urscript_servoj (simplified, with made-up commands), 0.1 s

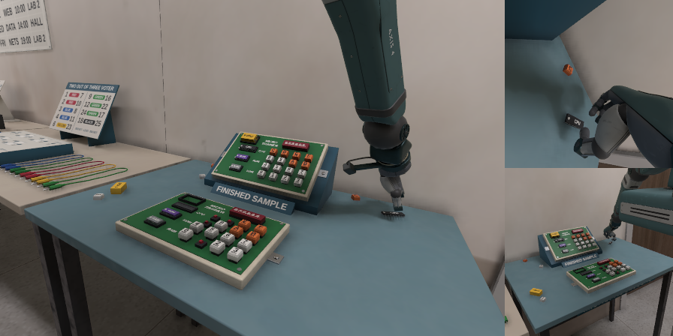R joints 21 92 50 -6 -35, 729 -270 26, 6 -39 -92, 99 10 2, 16, tips 17 25 107, 17 68 108, 6 43 74. Torso joints 842. Base. Camera 63 -249 272, 82 50 -29, 53 -85 5
servoj([0.3736, 1.6020, 0.8768, -0.1007, -0.6126])
rq_move(213)
set_thumb([0.017, 0.025, 0.107])
set_index([0.017, 0.068, 0.108])
set_middle([0.006, 0.043, 0.074])
set_torso([0.842])
set_base([0.000, 0.000, 0.0000])

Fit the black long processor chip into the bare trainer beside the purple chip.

servoj([0.3640, 1.6136, 0.9449, -0.2980, -0.8234])
rq_move(214)
set_index([0.017, 0.069, 0.108])
set_middle([0.006, 0.043, 0.073])
set_base([0.000, 0.000, 0.0003])
